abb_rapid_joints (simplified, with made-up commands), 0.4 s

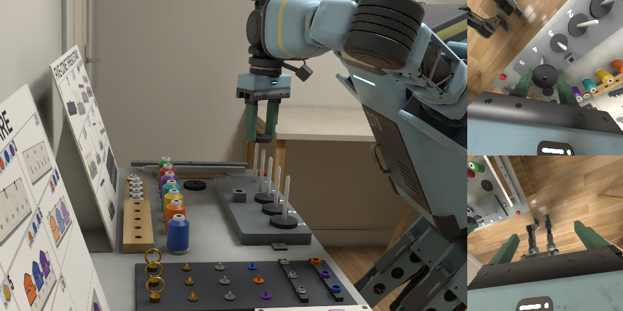R joints 160 34 -90 100 -52 105 -109, 405 -148 337, 0 0 -100, 0 -100 0, 110. L joints 147 45 -106 119 -70 85 21, 428 189 145, 0 0 -100, 75 66 0, 48. Torso joints 383. Base. Camera 573 1288 383, -8 -96 -25, -100 7 7
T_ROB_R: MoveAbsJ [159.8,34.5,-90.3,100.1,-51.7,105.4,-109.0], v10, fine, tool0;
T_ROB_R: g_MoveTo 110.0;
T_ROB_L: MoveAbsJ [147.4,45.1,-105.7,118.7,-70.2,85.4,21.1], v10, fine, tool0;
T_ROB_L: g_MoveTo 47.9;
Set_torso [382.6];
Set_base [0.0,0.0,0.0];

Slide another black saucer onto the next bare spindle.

T_ROB_L: MoveAbsJ [147.2,45.5,-105.9,120.7,-70.4,84.6,22.6], v30, fine, tool0;
T_ROB_L: g_MoveTo 37.9;
Set_base [0.1,-0.1,0.0];
